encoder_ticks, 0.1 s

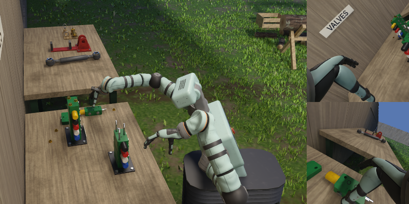R joints 115 72 -77 75 89 -101 145, 766 -381 81, 41 11 -91, 25 -97 0, 81, tips 12 -11 103, 20 89 104, 6 90 106. L joints 134 121 -43 119 141 -113 73, 421 362 320, 33 0 -94, -94 0 -33, 81, tips 13 11 103, 20 -88 105, 5 -90 105. Torso joints 41. Base. Camera 505 1437 1157, -5 -86 -51, -100 3 4
3356,2866,1172,2900,3064,904,3696,81,12,-11,103,20,89,104,6,90,106,3574,3429,1559,3404,3656,759,2880,81,13,11,103,20,-88,105,5,-90,105,41,0,0,2048

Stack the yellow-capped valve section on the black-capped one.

3354,2865,1171,2900,3062,905,3697,81,12,-9,104,20,87,105,6,90,105,3574,3429,1559,3404,3656,759,2880,81,13,11,103,20,-89,104,5,-90,105,41,0,0,2048
